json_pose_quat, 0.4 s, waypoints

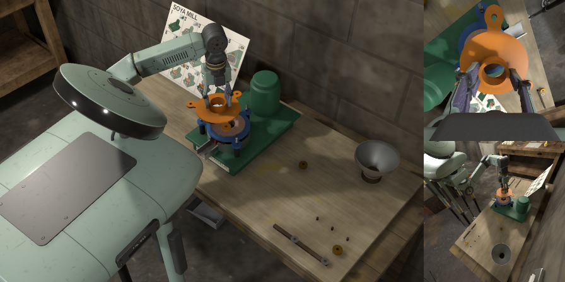R 617 101 240, -1 1 -100, -80 60 1, 58. Base. Camera -303 -647 1285, 53 45 -72, 61 -79 -5
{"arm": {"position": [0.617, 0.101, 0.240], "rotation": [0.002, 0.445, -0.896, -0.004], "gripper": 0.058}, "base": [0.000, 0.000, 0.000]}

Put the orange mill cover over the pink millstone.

{"arm": {"position": [0.623, 0.065, 0.223], "rotation": [0.002, 0.444, -0.896, -0.002], "gripper": 0.049}}
